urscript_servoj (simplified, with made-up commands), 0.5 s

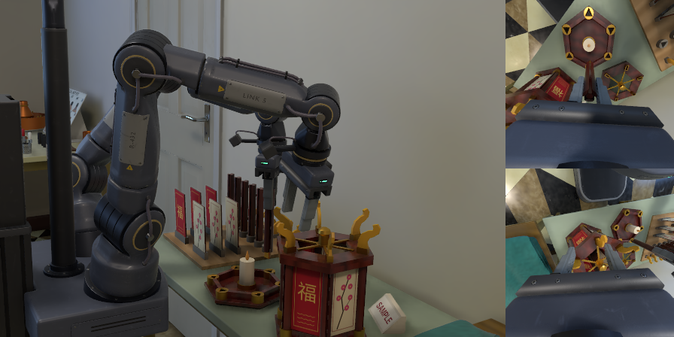R joints -18 -1 -50 93 -3 86 -32, 322 -408 292, 1 29 -96, 1 96 29, 56. L joints -42 49 9 70 -20 78 10, 424 -135 234, 0 0 -100, 71 70 0, 21. Torso joints 447. Base. Camera -312 -1381 642, 47 85 -22, 88 -48 2
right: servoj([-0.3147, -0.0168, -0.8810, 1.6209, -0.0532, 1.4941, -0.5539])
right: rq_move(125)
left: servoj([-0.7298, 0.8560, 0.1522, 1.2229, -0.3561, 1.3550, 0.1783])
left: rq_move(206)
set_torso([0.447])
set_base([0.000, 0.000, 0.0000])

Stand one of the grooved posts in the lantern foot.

right: servoj([-0.3154, -0.0163, -0.8804, 1.6211, -0.0527, 1.4939, -0.5526])
left: servoj([-0.8507, 0.9236, 0.1465, 1.2976, -0.3313, 1.2347, 0.4035])
left: rq_move(254)
set_base([0.000, 0.000, -0.0004])
